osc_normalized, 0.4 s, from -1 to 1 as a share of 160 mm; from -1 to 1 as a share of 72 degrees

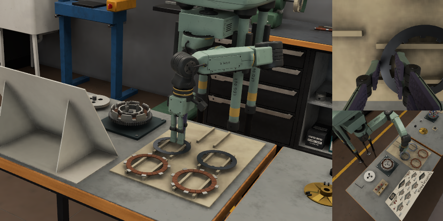R 660 169 25, 0 0 -100, 100 0 0, 22. Base. Camera 1826 771 655, -80 -45 -38, -51 86 5

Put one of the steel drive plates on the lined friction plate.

[-0.001, -0.002, 0.075, 0.000, 0.000, 0.000, 1.00, 0.000, 0.000, 0.000]
